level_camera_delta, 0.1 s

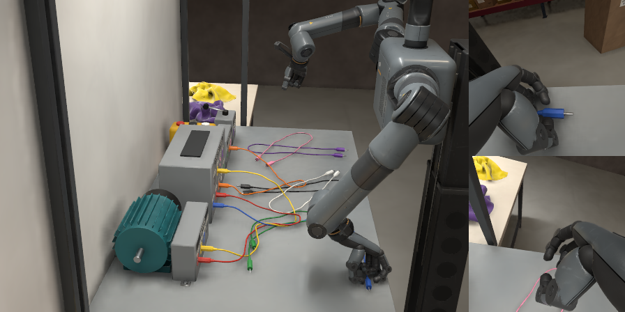R 201 644 2102, -37 93 -2, 38 17 91, 10, tips 17 28 108, 26 64 109, 6 44 75, -13 40 67. L 338 848 1164, 5 93 -37, -94 -8 -33, 10, tips 17 -28 108, 26 -64 109, 6 -44 75, -13 -40 67. Base. Camera 847, 0 40 92, 100 -1 0

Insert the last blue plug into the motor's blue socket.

R500500500500500500499t500500500i500500500m500500500r500501499 L500504500500500500500t500500500i500499500m500500500r500500500 B500500500
